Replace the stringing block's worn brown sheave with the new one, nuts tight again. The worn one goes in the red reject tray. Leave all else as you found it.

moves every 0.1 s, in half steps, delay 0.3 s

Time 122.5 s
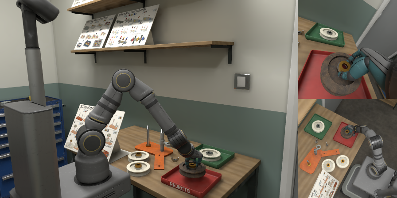C511 R547625495492594534596498528020t514515604i512559605m505538552e475523475

hold
hold
R500498503
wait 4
R498506499
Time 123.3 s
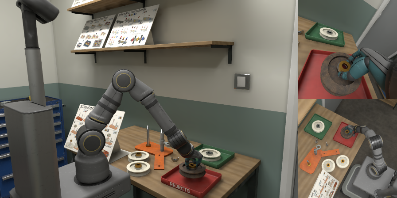C511 R547625495492594534596498528020t514515604i512559605m505538552e475523475

R498516499
R498530499
R498540499
R500544500
R500542500t501520496
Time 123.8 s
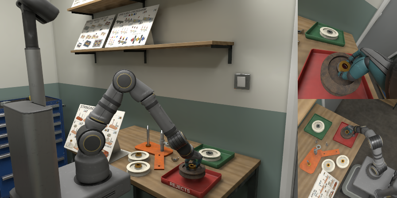C511 R547626495492594534596498528020t514515604i512559605m505538552e476524475

R500534500
R500524500
R500514500
hold
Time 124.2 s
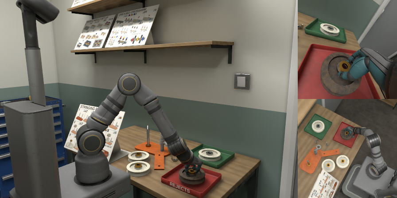C511 R547633495492594534596498528020t514515604i512559605m505538552e480527477

hold
hold
hold
R499504502t500510498i501489497
Rt499500500i500499500
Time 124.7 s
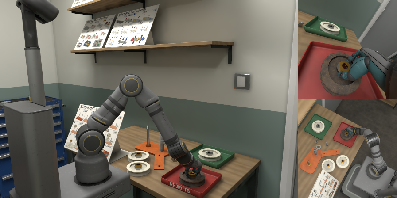C511 R547635495492594534596498528020t514515605i513559605m505538552e482529477

Rt500499500i500501500
Rt500498500i500501500
Rt500497500i500502500
Rt500496500i500502500
Rt499492500i500508500m500499504
Rt499492500m500498506
Rt498492500i500505500m500499507
Rt498493500m500500506
Rt497494500m500500504
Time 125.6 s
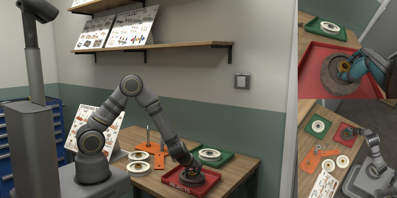C511 R547635495492594534596498528025t514513604i512564605m505538553e482529477

Rm500500503
Rt497496500
hold
Rt496497500
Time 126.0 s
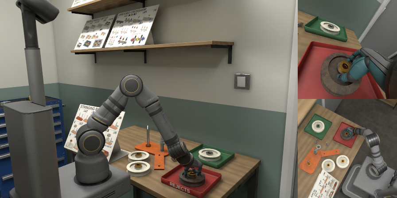C511 R547635495492594534596498528032t514508604i512569605m505537560e482529477

hold
R498500499t496498500
R497492500
R497488500
Rt497500500
Rt501503500
R500496500t502504500
hold
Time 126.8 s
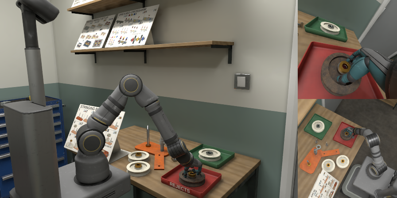C511 R547634495492594534596498528034t511506605i512569605m505537562e481528477

Rt502502500
hold
Rt501504500i501495500
Rt500505500
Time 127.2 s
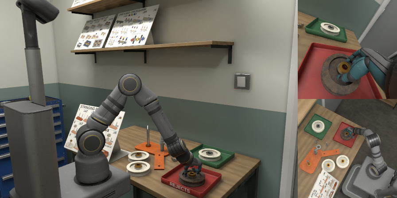C511 R546634495492594534596498528031t512509605i512569605m505537562e481528477

Ri500495500
Rt500504500i500495500
Rt500504500i500495500
Rt500504500i500494500
Rt500504500i500494500
Rt500504500i500494500
